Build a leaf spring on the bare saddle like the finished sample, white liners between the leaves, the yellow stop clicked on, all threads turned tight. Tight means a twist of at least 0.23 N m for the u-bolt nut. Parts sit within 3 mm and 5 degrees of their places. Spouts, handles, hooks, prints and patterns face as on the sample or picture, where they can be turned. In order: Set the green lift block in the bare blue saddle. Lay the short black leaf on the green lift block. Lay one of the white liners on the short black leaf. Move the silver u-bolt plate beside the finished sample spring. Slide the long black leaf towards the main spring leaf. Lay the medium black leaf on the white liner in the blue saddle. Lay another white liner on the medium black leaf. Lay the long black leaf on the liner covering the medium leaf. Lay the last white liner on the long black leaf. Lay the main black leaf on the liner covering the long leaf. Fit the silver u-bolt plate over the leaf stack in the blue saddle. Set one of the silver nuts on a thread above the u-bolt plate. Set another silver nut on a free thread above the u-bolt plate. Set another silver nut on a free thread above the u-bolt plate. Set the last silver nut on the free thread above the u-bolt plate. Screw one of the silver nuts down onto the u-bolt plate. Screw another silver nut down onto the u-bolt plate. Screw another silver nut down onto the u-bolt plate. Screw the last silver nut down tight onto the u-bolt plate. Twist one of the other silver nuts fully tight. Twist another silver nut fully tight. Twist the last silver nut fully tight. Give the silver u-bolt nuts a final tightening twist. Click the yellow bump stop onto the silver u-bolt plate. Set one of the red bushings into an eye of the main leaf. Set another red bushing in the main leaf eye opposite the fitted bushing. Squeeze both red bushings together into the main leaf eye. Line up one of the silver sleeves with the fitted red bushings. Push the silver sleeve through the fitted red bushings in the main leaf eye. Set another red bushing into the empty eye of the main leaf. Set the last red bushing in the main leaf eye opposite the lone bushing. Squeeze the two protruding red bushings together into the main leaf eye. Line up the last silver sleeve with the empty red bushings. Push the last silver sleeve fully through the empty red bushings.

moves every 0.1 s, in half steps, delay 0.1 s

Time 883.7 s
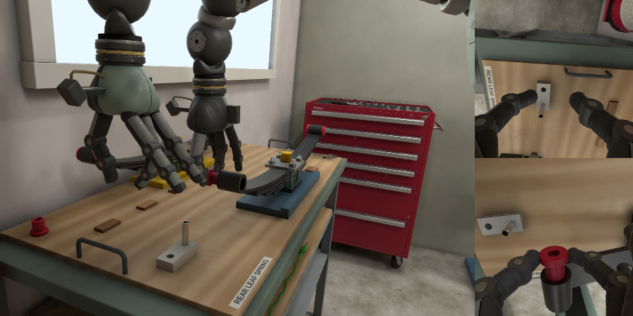C515 R486547409501600498544501590025t500477644i523578645m500521646r477577645e540442455 L461536369501600500409501542033t500526645i523398630m500475646r477399631e490440306

R511498499482500508500
R511500499486498507500
R507500501490498502500
hold
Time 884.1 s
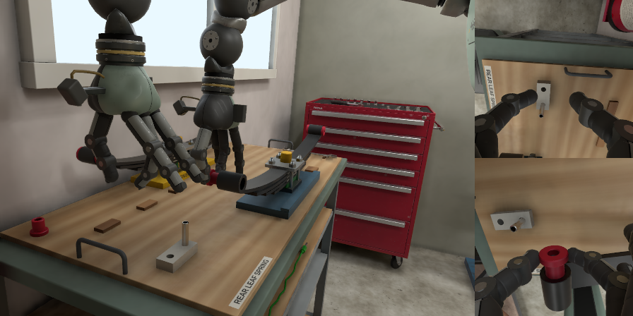C515 R487547409495599486543515589025t500477645i523578645m500521646r477577645e543444464 L461536369500600500409501542033t500526645i523398629m500475646r477399631e490440305

R504498500
R504498500500500500500
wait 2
Rt500505499m500491498
Rt500501500m500499500
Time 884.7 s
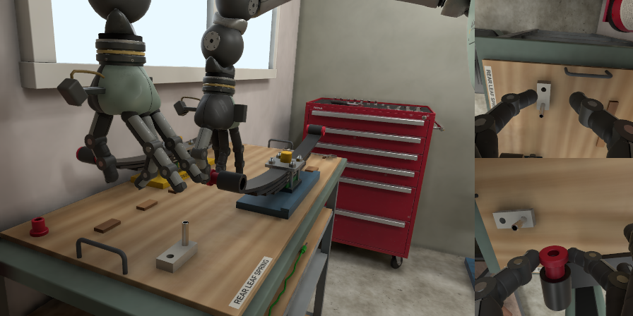C515 R487547409495599485543515589029t500476645i523578645m500522647r477577645e543444464 L461536369500600500409501542033t500526645i523398629m500475646r477399631e490440306

Rt500499500m500501500
hold
R503500501t500499500m500501500
Rt500499500i500502499m500501500r500502499
Rt500495500i500504498m500505500r500505498
R503498501t500491500i500514492m500507500r500514493
Rt500493500i500514492r500517491
Rt500497500i500513491r500513492
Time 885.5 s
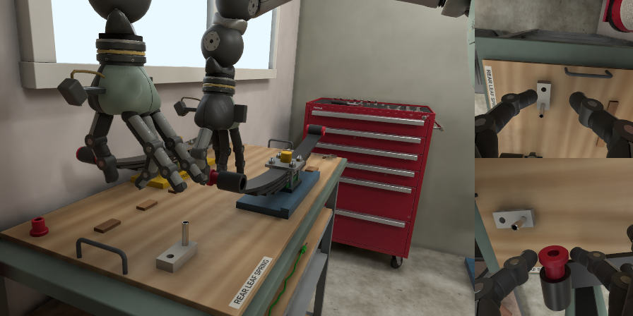C515 R487547409495599485543515589039t500470645i523586641m500528647r477586641e543444464 L461536369500600500409501542033t500526645i523398629m500475646r477399631e490440306

Rt500499500i500512491r500511491
Ri500510493r500505496
R504482503i500506496r500509492 L495502504503494501500
R504454505500502500500i500503497r500508493 L482508513507486501500
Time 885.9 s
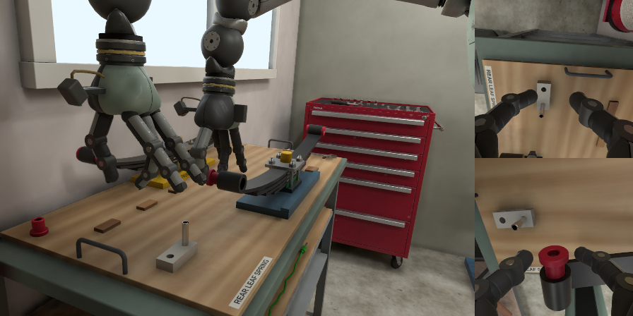C515 R487547409495599485543515589043t500468645i523601631m500530647r477597634e543443464 L461536369500600500409500541033t500526645i523398629m500475646r477399631e490441306

R511446524500508500500r500504496 L465516525512474503500
R524462555502520499500r500504496 L451524536518464505500
R536482582501528497500i500504496r500503497 L437532545523456507500
R540492596500532496500i500504496r500502498 L429534551526450508500
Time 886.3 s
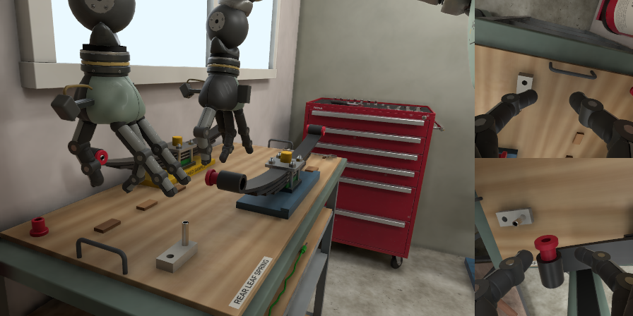C515 R490538417494599487552514584044t500468645i523598633m500530647r477599632e549438474 L451541375497599511402495520033t500526645i523398629m500475646r477399631e488447307

R541498598502534495500 L427534552526448508500
R541498598503534496500 L426536550526446508500
R542498595503532496500 L426536550526446508500
R543498597503534496500r500503498 L427536552528446509500
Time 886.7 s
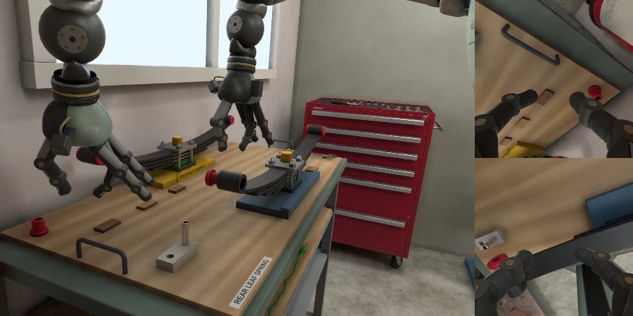C515 R499537439494599489572512568044t500468645i523599633m500530647r477598633e560438490 L434549387485596526403491478033t500526645i523398629m500475646r477399631e486458312

R540498596503534496500i500504496e552498551 L427536552528446509500e494550538
R541496598502534495500r500504496e555496547 L425536553527446510500
R540496596500532496500e555500543 L432532549524452509500
R540498596501534497500 L443530544523456507500
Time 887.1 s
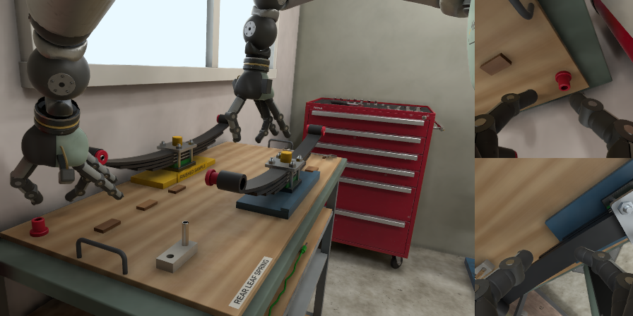C515 R506537457494599492586509550044t500468645i523598633m500530647r477601631e570438498 L419556397471589534417494444033t500526645i523398629m500475646r477399631e486465318

R542498595503534496500i500504496 L456522534519466507500
R541496593503532496500 L473512522511478506500
R540496594503534496500 L486504509506488504500
R540498594503534496500 L497498504
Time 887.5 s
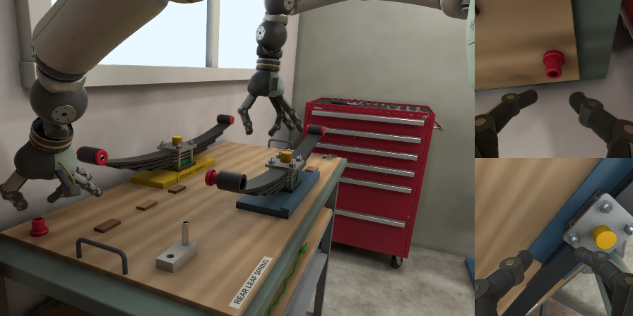C515 R516536482495600494597507524044t500468645i523598633m500530647r477602629e587439509 L408562405458583536436500424033t500526645i523398629m500475646r477399631e487475328

R540498596503534496500i500504496e542502518
R540496594503534496500
R540496594503534496500i500506494
R540498596502534495500
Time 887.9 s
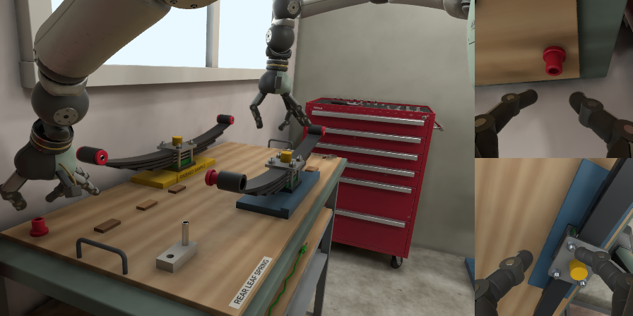C515 R524536503496600497600504497044t500468645i523598633m500530647r477602629e598441514 L407562406457583536436500423033t500526645i523398629m500475646r477399631e487475328

R540498596502534495500
R540498594505532496500i500504496
R536496587505530496500
R533496575504528498500e503500501
